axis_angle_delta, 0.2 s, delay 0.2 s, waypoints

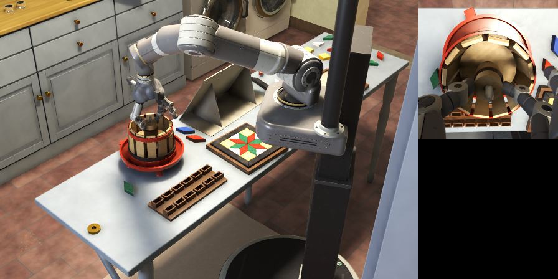R 580 -17 960, -2 -1 -100, -51 -86 2, 38, tips 0 -32 175, 30 95 176, 0 30 177, -30 95 177. Base. Camera -70 1643 2147, 20 -79 -58, -97 -25 1

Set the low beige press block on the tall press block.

position: 0.0 0.0 -0.5; rotation: -0.62 -0.77 -0.14 0.8; gripper: 2.4; thumb: 0.0 1.5 -0.5; index: 0.0 0.0 0.0; middle: 0.0 -2.4 -0.8; ring: 0.0 0.0 0.0
base: 0.0 0.0 0.0
